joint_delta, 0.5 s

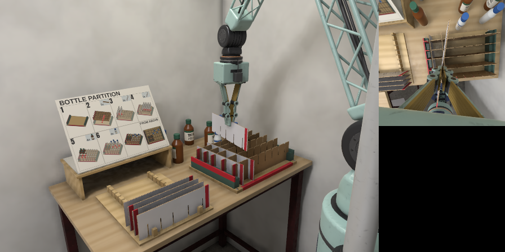R joints 10 22 120 2 38 2, 634 -101 250, 0 2 -100, -24 -97 -2, 1. Torso joints 147. Camera -199 757 620, 75 -58 -31, -62 -78 -4

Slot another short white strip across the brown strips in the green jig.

R557528489478480319499
